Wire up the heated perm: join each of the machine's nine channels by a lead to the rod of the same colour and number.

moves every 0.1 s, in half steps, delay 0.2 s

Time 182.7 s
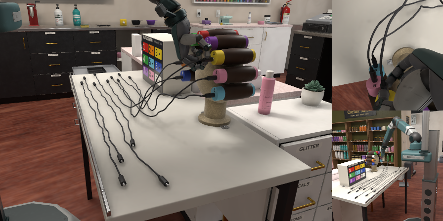C521 R531537439584537459480590539002t520533608i519555608m507545563e433430462

R521496503
R517496501
R514494502501500498500
hold
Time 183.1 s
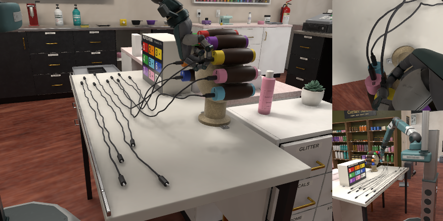C521 R533537440584537460480590539002t523533607i519555608m507545563e433431463

hold
R509496500
R504498500t499519489i504481486
R503498499t499507496i501493496
R504498500500502500500t500499500i500501500
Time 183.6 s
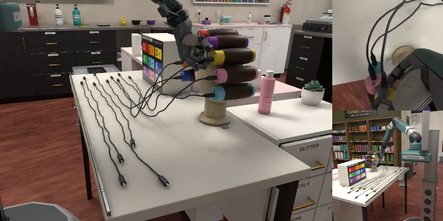C521 R533537440584536460480590539002t523533607i519555608m507545563e433431463

Rt500496500i499503500
Rt500494500i499505500
R501500498500500500500t497492500i499511499m500499505
R499500497t496497499i499508499m500499506
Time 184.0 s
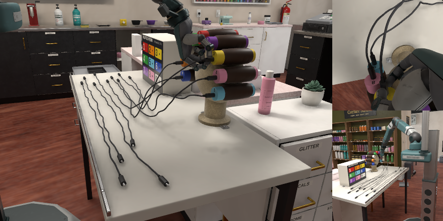C521 R533537440584536459480590540007t523530607i518558609m507545563e433431463

Rt496501499m500500506
R499500502i500501500m500500506
R495498506i500499500m500500505
R490492511500498500500t499501500m499499504
